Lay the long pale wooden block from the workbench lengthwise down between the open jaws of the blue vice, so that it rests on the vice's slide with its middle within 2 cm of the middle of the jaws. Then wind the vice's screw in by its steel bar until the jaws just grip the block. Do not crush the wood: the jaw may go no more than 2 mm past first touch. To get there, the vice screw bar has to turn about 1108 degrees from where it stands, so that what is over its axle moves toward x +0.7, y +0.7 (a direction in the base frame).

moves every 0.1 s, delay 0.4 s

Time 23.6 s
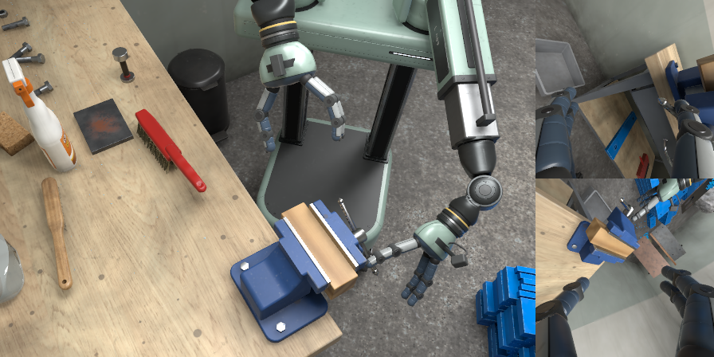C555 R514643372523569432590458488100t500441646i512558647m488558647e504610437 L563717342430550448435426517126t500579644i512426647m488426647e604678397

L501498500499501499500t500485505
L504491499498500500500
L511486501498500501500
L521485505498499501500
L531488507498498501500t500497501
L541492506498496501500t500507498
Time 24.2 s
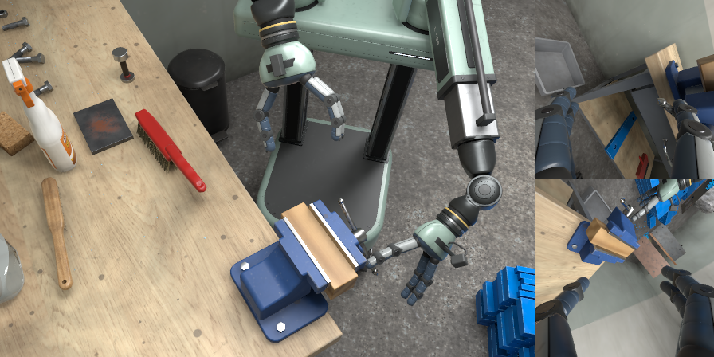C555 R514643372523569432590458488100t500441646i512558647m488558647e504610437 L562717342430550448435426517126t500576645i512426647m488426647e604678397

L547496503499494501500t500510497
L552498499500492500500t500510497
L550499497500491500500
L544500497500492500500
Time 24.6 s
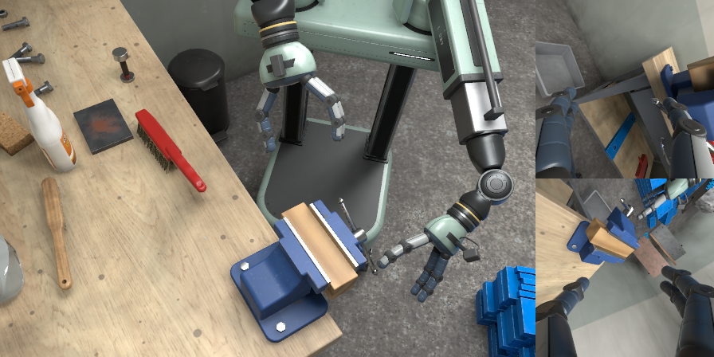C555 R514643372523569432590458488100t500441646i512558647m488558647e504610437 L569713343430548446435426517121t500564649i512426647m488426647e609675399

L532500498500494500500
hold
L507499500
hold
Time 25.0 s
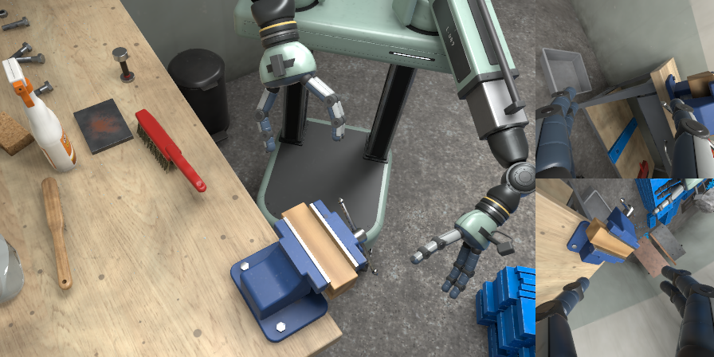C555 R514643372523569432590458488100t500441646i512558647m488558647e504610437 L585712343435547441435425512126t500574646i512426647m488426647e620675402

hold
hold
hold
hold
